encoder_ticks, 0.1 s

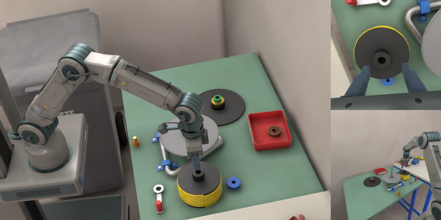R joints 19 32 -5 80 4 67 -25, 592 -217 155, 1 1 -100, 0 100 1, 56. Torso joints 386. Camera 591 -1305 1379, -5 73 -68, 99 -5 -12
2264,2415,1987,2963,2093,2810,1766,56,386

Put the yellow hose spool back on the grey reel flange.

2270,2433,1988,2959,2087,2804,1747,56,387
